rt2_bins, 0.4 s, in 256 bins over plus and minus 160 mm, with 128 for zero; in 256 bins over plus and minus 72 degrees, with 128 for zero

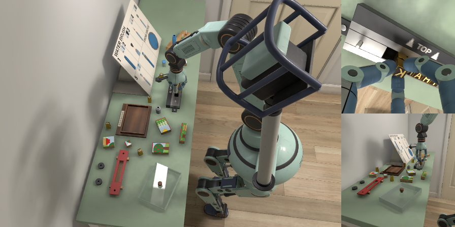R 354 -136 60, -1 -5 -100, 17 -98 5, 12, tips 0 -11 146, 14 8 146, -12 7 147. Base. Camera 90 792 1243, 17 -54 -82, -95 -30 0

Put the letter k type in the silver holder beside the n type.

0 128 127 120 128 128 128 254 128 128 128 128 128 128 128 128 128 128 128 128
